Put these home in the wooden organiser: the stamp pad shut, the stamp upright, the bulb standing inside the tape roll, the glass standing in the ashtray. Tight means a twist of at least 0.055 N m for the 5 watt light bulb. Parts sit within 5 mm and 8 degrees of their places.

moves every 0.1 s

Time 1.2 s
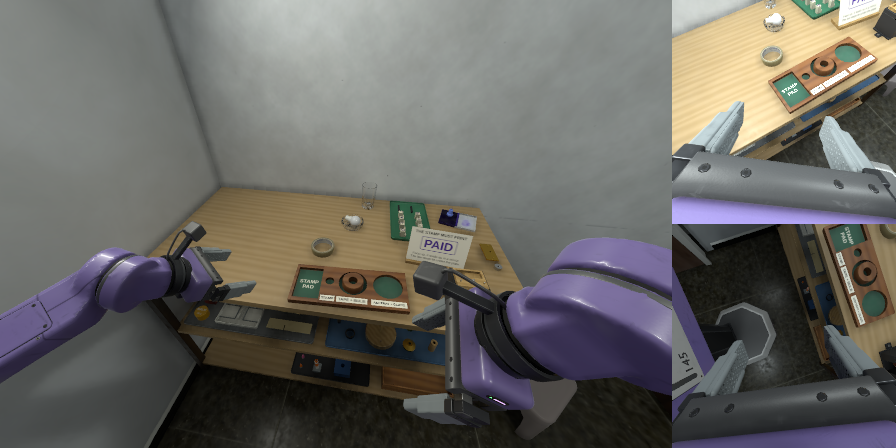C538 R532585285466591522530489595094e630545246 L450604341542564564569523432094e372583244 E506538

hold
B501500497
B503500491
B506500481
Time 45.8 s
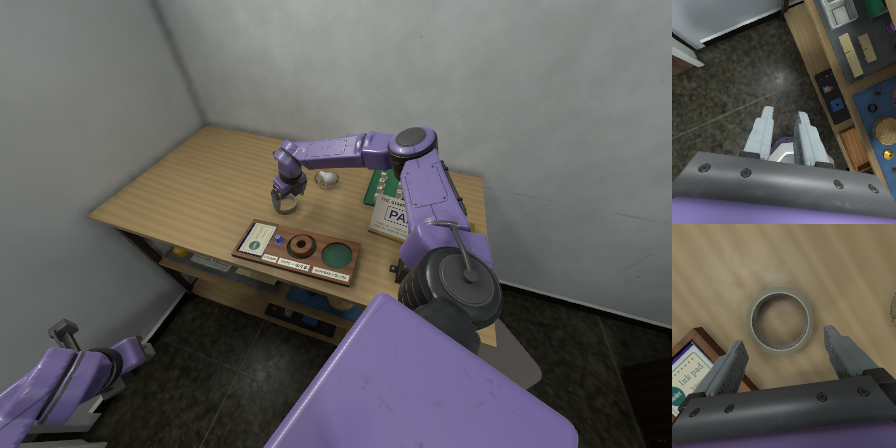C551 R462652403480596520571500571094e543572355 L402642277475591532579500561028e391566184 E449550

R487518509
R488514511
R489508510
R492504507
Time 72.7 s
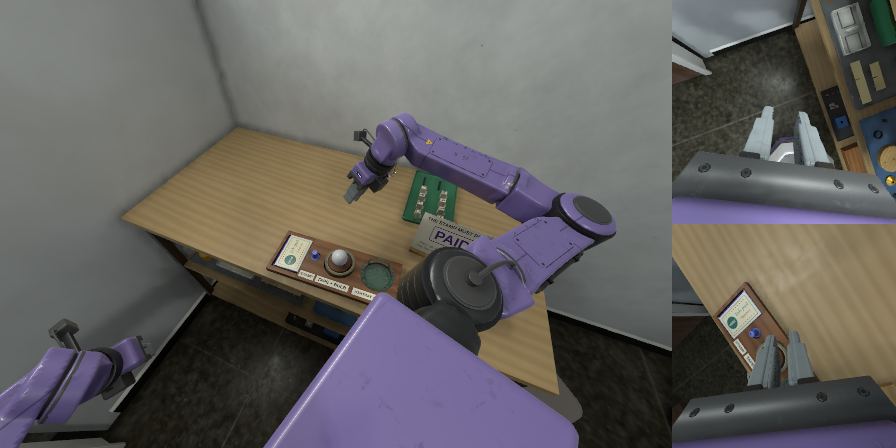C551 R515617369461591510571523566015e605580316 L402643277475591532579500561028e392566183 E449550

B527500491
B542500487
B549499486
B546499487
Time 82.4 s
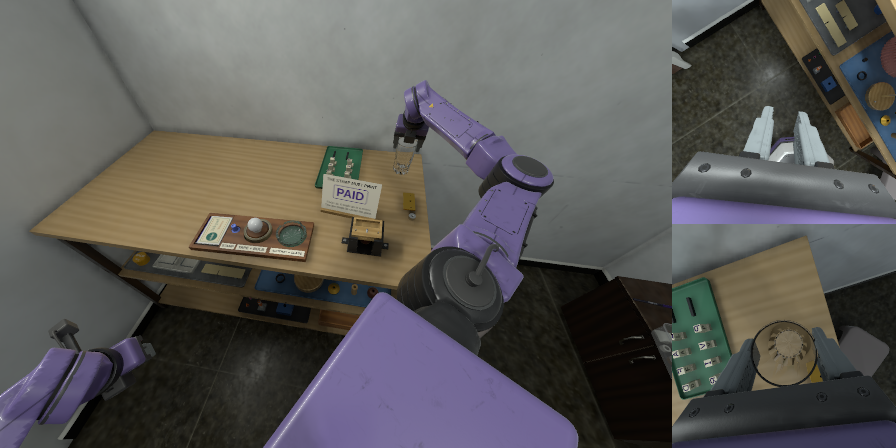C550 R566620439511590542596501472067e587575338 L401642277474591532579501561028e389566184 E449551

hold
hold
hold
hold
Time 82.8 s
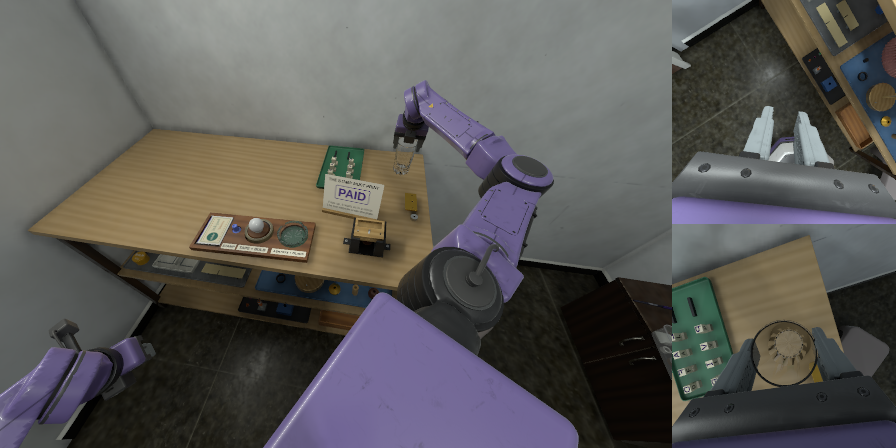C551 R567620438512590541596500472067e588575337 L402643277475591532579500561028e391566183 E449550

hold
hold
hold
hold
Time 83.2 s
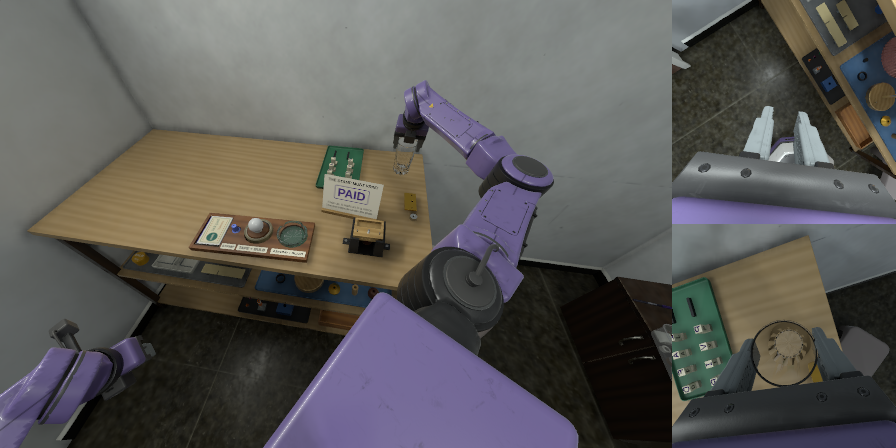C551 R567620438512590541596500472067e589575336 L402643277475591532579500561028e391566183 E449550

hold
R493490495500498500500
R485481490500496500500
R474468483500493500500
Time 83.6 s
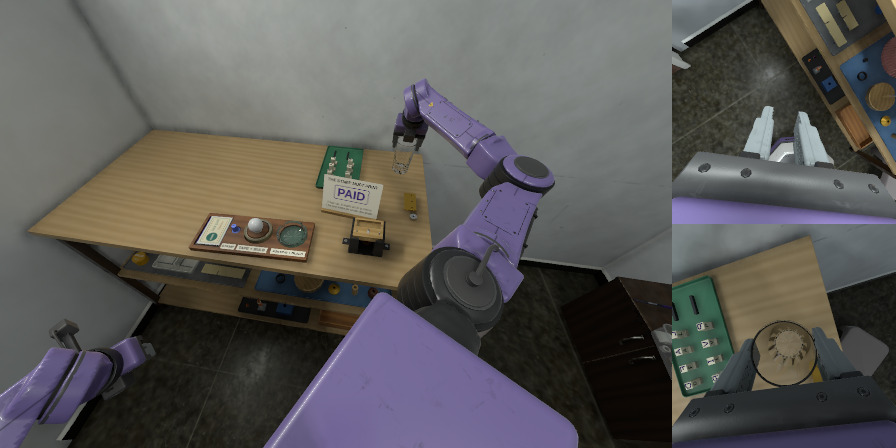C551 R565618437511590541597500474067e589575336 L402643277475591532579500561028e391566183 E449550

R468459477500491500500
R462453473500490500500
R459453471500489500500
R453461469500488500500
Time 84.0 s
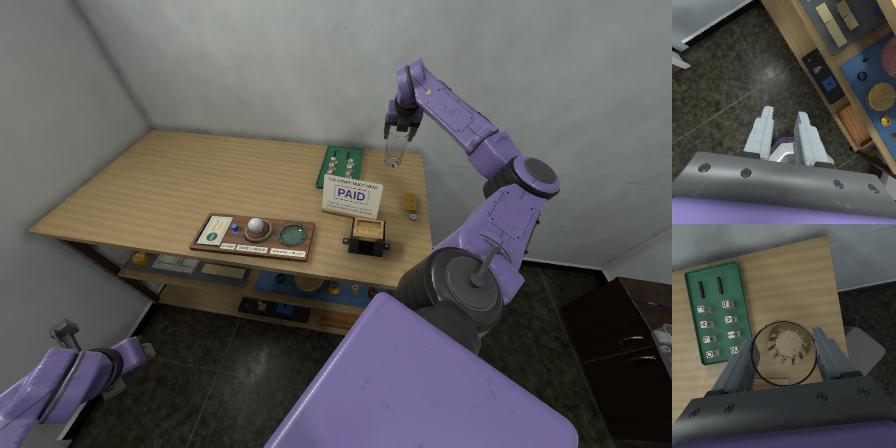C551 R553604429507590542599500485067e590575335 L402643277475591532579500561028e391566184 E449550

R449472466500486501500
R445484463500485501500
R443492461500484500500
R442497460500484500500
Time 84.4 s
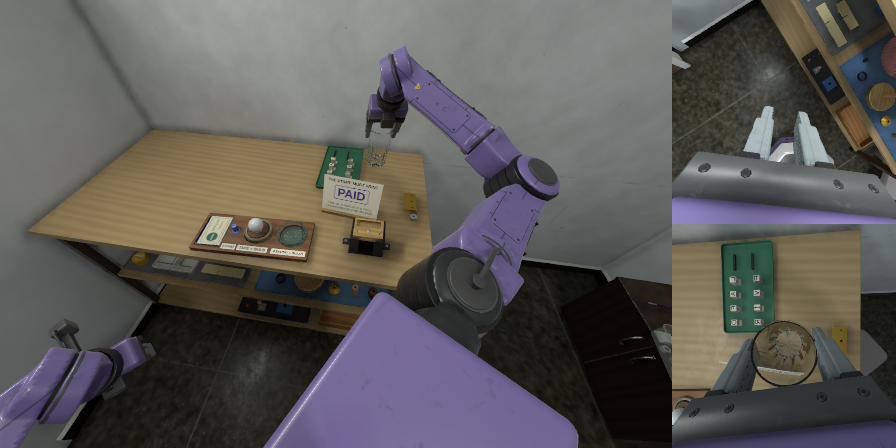C551 R535596417499590543600500502067e590574335 L402643277475591532579500561028e391566183 E449550

R441500460499484500500
R441500459499484500500
R441500459499484500500
R442500459500484500500
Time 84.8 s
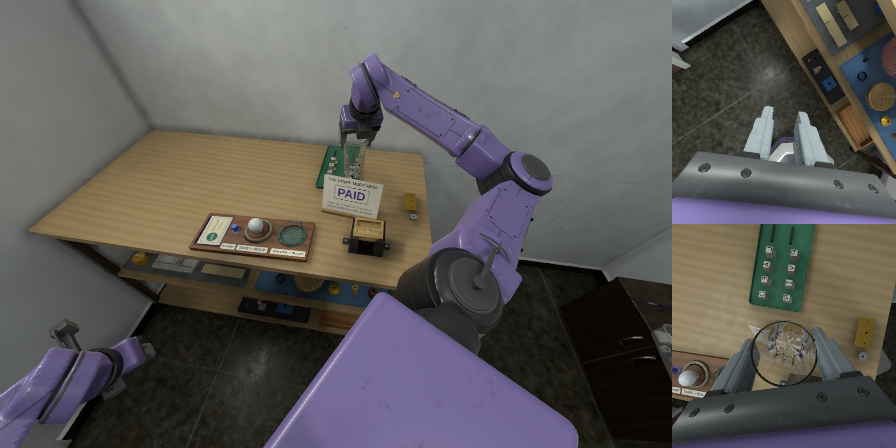C551 R515596404491590542598500520067e587574338 L402643277475591532579500561028e391566183 E449550

R442501459500484501500
R442504460500484501500
R443510460499484500500
R446520463499485500500
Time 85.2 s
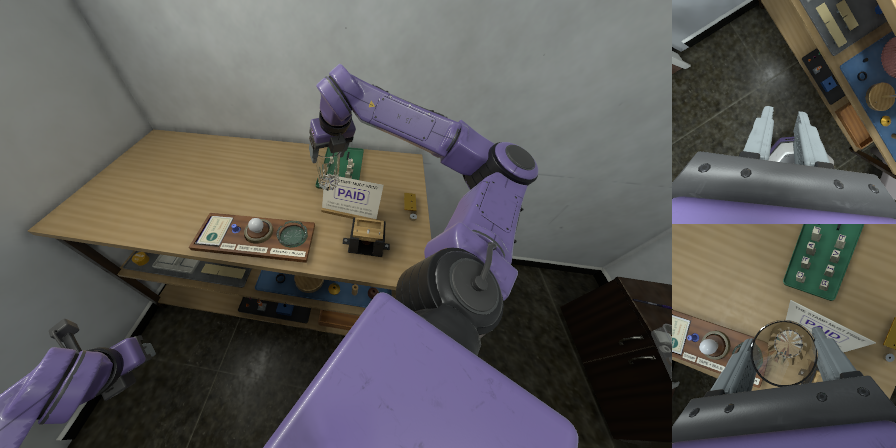C551 R496598390483590540592500538067e581572342 L402643277475591532579500561028e391566183 E449550

R450530465499486500500
R454539467500487500500
R456543468500487500500
R459546470500488500500e477504512 Le500500501
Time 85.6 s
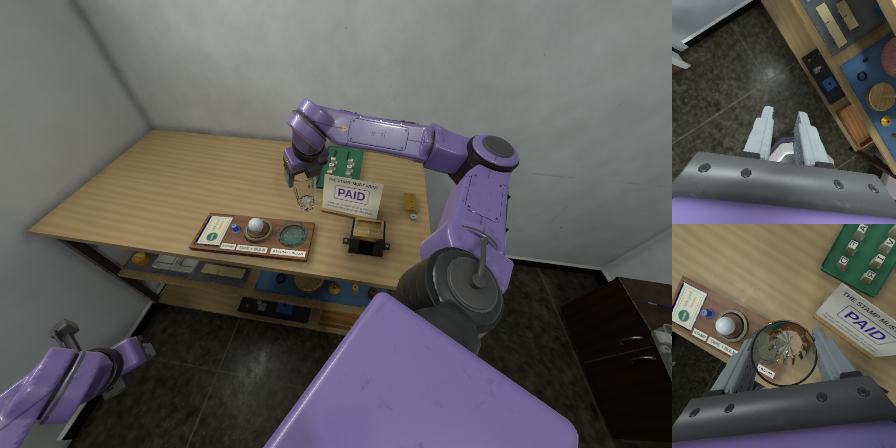C551 R479610379478590536585500552067e574570346 L402643277475591532579500561028e391566183 E449550

R462546472499489501500
R471542479499492501500
R481534486500495501500
R491521493500497500500
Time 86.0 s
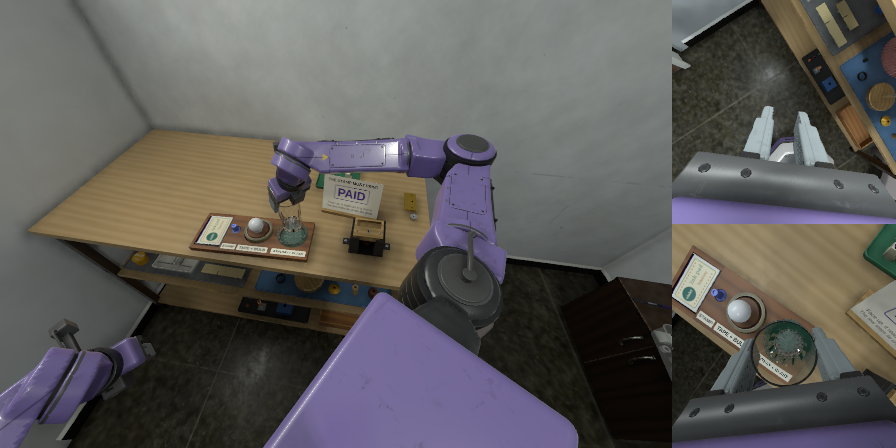C551 R469624371473590534579501561067e567572350 L402643277475591532579500561028e391565183 E449550

R497510496
hold
hold
hold
R500504501500501500500
